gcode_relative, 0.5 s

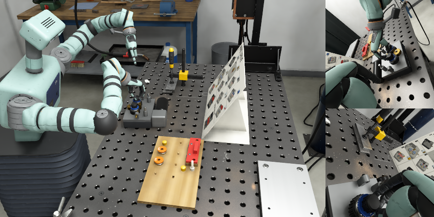R 493 47 93, 1 0 -100, 90 43 0, 6, tips 3 32 102, 19 54 106, 4 45 104. L 468 247 193, 0 0 -100, -36 93 0, 45, tips 13 0 105, 12 -79 107, 5 -36 63. Camera 640 -1134 814, -2 83 -55, 100 -1 -5

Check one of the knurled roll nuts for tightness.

T1 G91 G1 X14.8 Y-27.0 Z33.2 A-0.1 B-0.1 C-1.5 S24.2
T1 M100 (thumb) 4.2 -11.8 1.2
T1 M100 (index) -0.1 9.2 -0.8
T1 M100 (middle) -0.3 14.3 1.0
T2 G91 G1 X-1.0 Y1.9 Z-0.1 A0.0 B0.0 C0.0 S18.9
T2 M100 (thumb) 0.1 -11.2 0.7
T2 M100 (index) -0.4 13.8 0.9
